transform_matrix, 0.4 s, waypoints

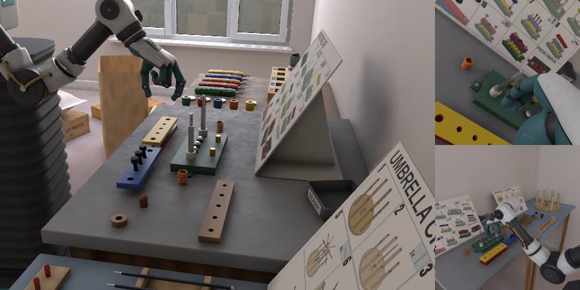R 552 -280 926, 0 0 -100, 99 -17 0, 52, tips 15 13 125, 23 80 126, 7 80 125, -10 40 66, -21 39 59. Base. Camera 675 -1300 1232, 2 92 -40, 100 -1 3
matrix: 0.171 0.985 0.001 0.552 0.985 -0.171 0.003 -0.280 0.003 0.001 -1.000 0.926; gripper: 0.052; thumb: 0.015 0.013 0.125; index: 0.023 0.080 0.126; middle: 0.007 0.080 0.125; ring: -0.010 0.040 0.066; little: -0.021 0.039 0.059
base: 0.000 0.000 0.000

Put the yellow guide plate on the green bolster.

matrix: 0.161 0.987 0.000 0.548 0.987 -0.161 0.000 -0.277 0.000 0.000 -1.000 0.835; little: -0.022 0.039 0.059
